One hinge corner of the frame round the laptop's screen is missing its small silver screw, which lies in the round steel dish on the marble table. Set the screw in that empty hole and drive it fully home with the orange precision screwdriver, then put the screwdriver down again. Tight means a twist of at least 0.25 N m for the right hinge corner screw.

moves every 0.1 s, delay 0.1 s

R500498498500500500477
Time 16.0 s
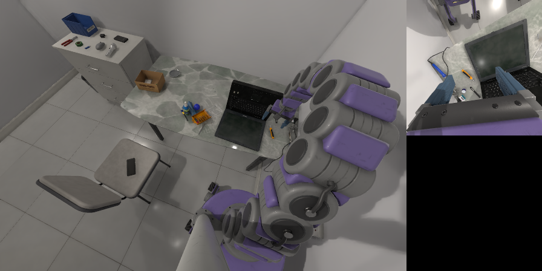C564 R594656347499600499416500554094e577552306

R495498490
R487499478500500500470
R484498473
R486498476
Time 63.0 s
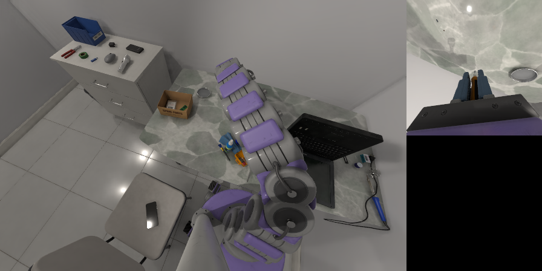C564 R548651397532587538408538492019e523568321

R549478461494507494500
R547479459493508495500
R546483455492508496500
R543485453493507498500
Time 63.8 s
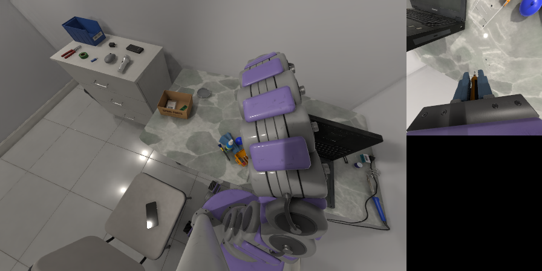C564 R586639360543589513410544501019e534550308

R532505443491507506500
R530507444492506508500
R529512443492506510500
R527515444492506512500
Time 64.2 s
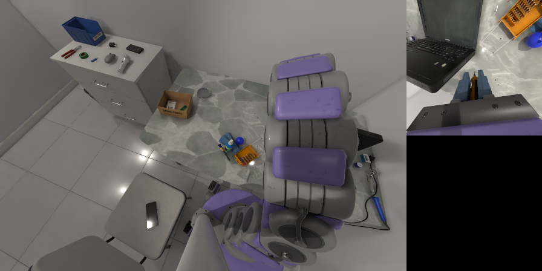C564 R599642336534594499406534505019e547544301

R528519446494506513500
R529522448496505514500
R532524453499505515500
R537524460502506514500
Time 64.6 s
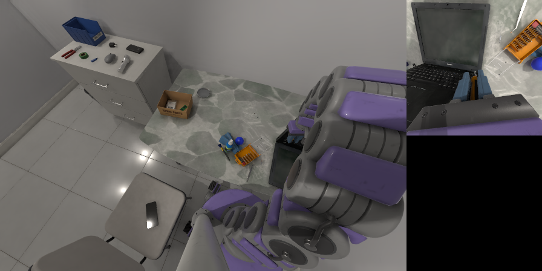C564 R610651314514599490402515511019e571543293

R544522467505506512500
R548520473507506509500
R551518476508506505500
R554514478509506502500
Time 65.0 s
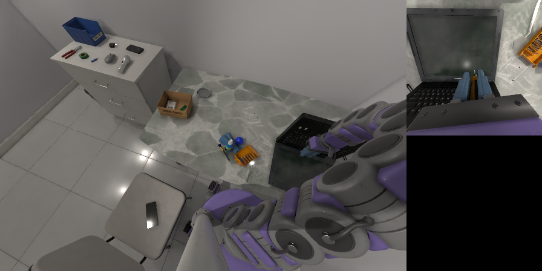C564 R629662301496600497402497520019e601550280

R556511479509506500500
R556510480508506498500
R557507481507506495500
R558506482507506494500
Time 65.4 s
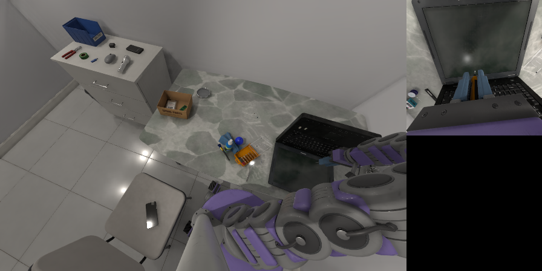C564 R653667293495599510404493528019e621559264

R559505486506506493500
R559504492505506492500
R547505506504504493500
R531506518502502495500
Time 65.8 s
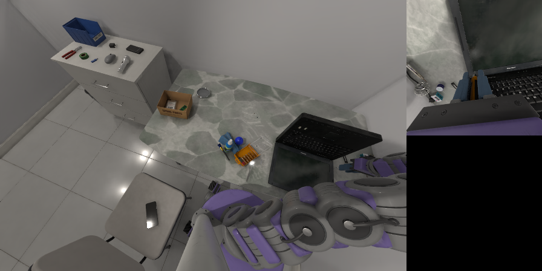C563 R678671287504598519407497536019e633568256

R515506523
R506503520
R500501512
R498499505501499499500
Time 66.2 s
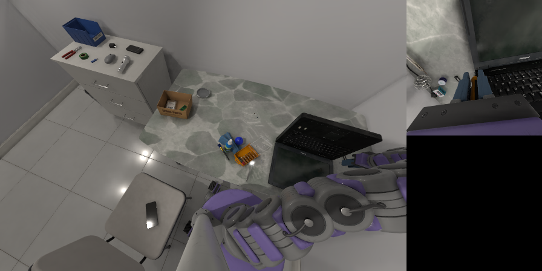C563 R685674294507598519407500537019e637575262

R498498502
hold
hold
hold
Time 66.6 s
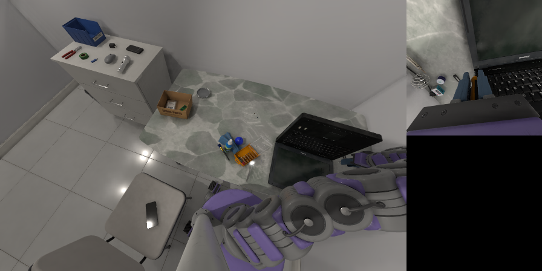C564 R685674295508598520407500536019e637575263

R498498500
R497498500
hold
hold
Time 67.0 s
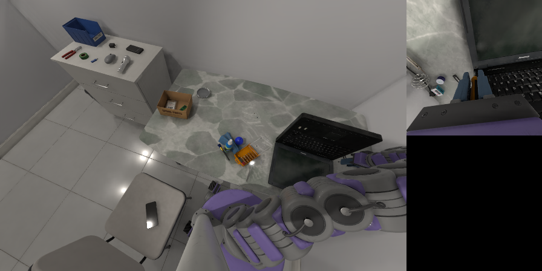C564 R685674295508598520407500536019e637575263

hold
hold
hold
R499498500
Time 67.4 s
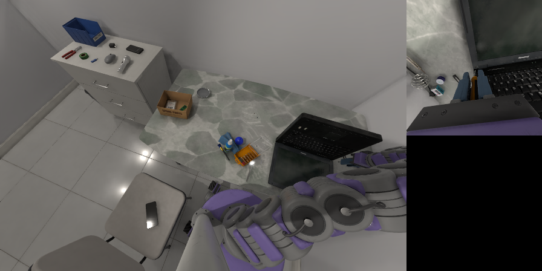C564 R685674295508598520407500536019e637575263

hold
hold
hold
hold
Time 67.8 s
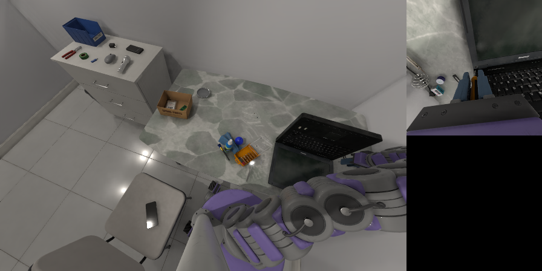C564 R685674295508598520407500536019e637575263

hold
hold
hold
hold
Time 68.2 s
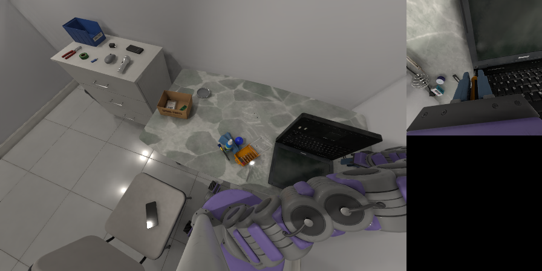C564 R685674295508598520407500536019e637575263

hold
hold
hold
hold
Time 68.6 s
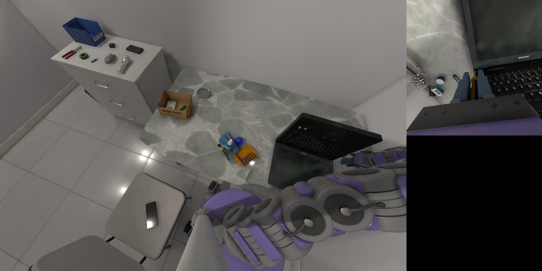C564 R685674295508598520407500536019e637575263

hold
hold
hold
hold
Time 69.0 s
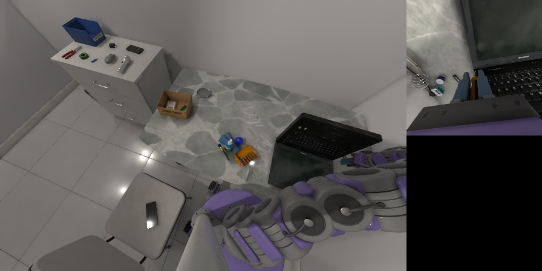C564 R685674295508598520407500536019e637575263

hold
hold
hold
hold
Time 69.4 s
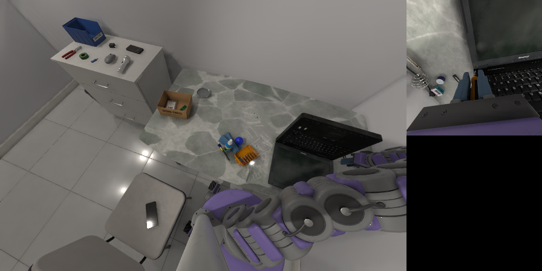C564 R685674295508598520407500536019e637575263

hold
hold
hold
hold
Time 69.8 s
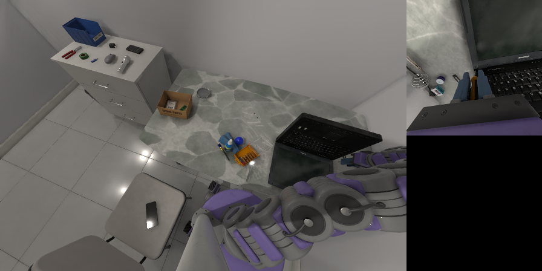C564 R685674295508598520407500536019e637575263

hold
hold
hold
hold
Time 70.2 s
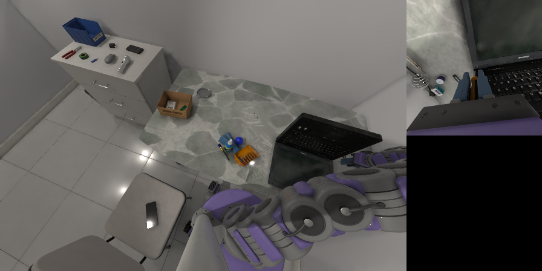C564 R685674295508598520407500536019e637575263

hold
hold
hold
hold
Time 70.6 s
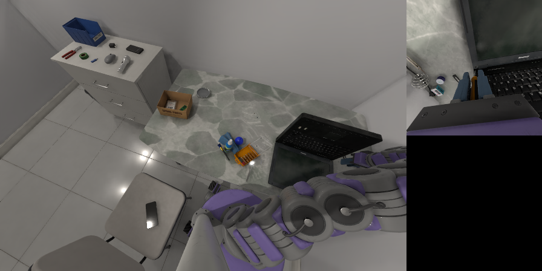C564 R685674295508598520407500536019e637575263

hold
hold
hold
hold
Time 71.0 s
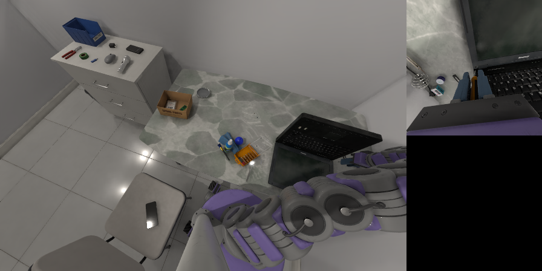C564 R685674295508598520407500536019e637575263

hold
hold
hold
hold
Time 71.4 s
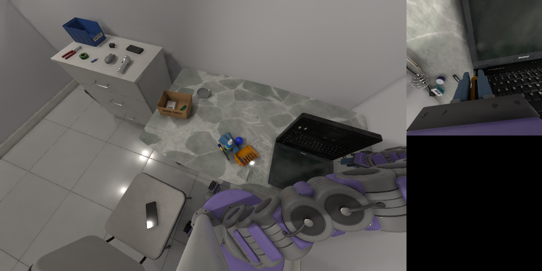C564 R685674295508598520407500536019e637575263

hold
hold
hold
hold
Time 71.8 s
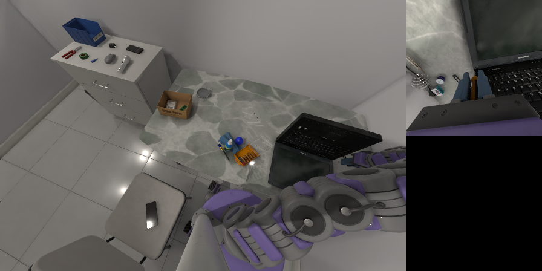C564 R685674295508598520407500536019e637575263

hold
hold
hold
hold
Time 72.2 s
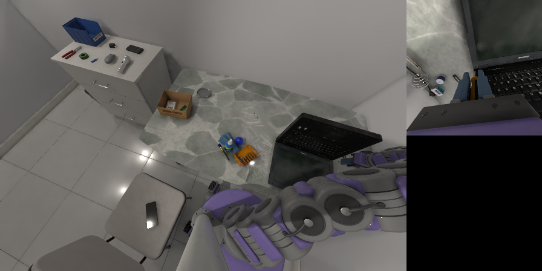C564 R685674295508598520407500536019e637575263

hold
hold
hold
hold
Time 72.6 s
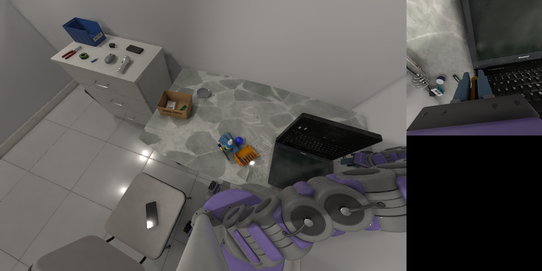C564 R685674295508598520407500536019e637575263

hold
hold
hold
hold
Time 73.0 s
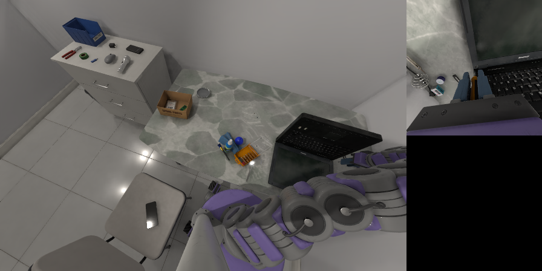C564 R685674295508598520407500536019e637575263

hold
hold
hold
hold
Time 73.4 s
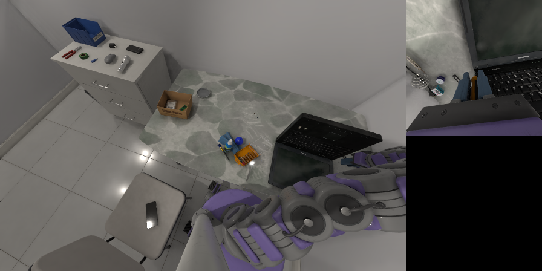C564 R685674295508598520407500536019e637575263

hold
hold
hold
R499502501
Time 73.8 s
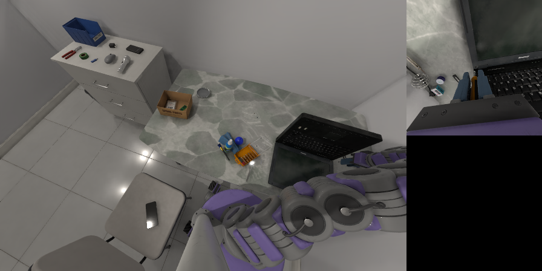C564 R685674295508598520407500536019e637575263

R499506502
R499511504
R499512504
R500511504
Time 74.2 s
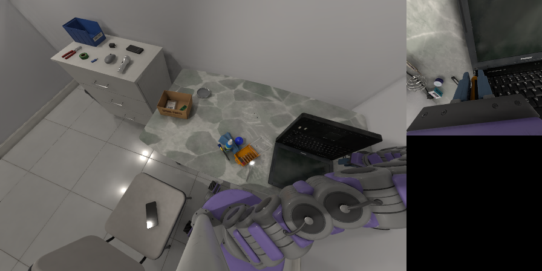C563 R685678297507598520407500536019e637578264

R500508503
R499505502
R499502501
hold
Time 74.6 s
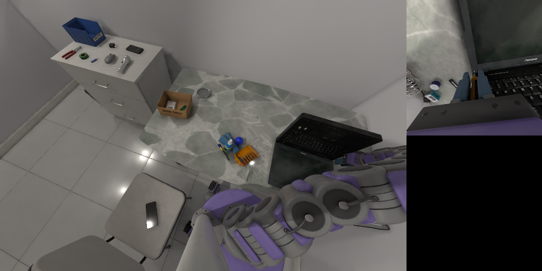C564 R685682298508598520407500536019e638581266

R499499500
hold
hold
hold
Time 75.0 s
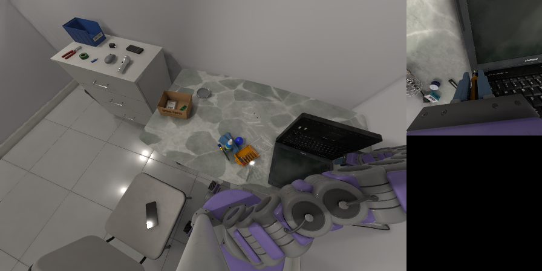C564 R685682298508598520407500536019e638582266

hold
hold
hold
R500499501
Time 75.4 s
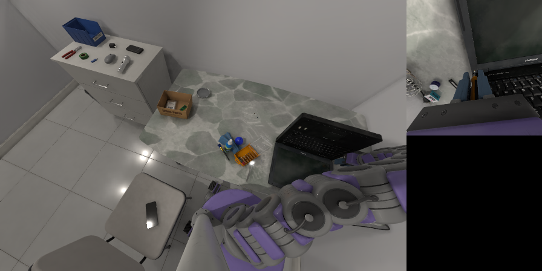C564 R685682298508598520407500536019e638582266

R500500501
R499500501
R499499501
R500499501
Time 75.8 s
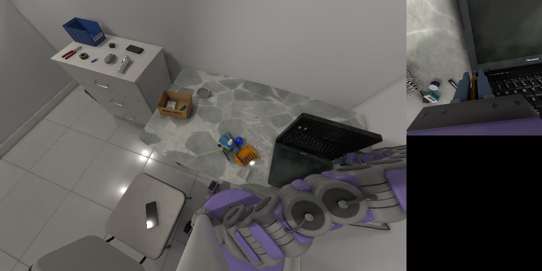C564 R685683298508598520407500536019e638582266

R500500501
R500500500
R499500501
R499498500
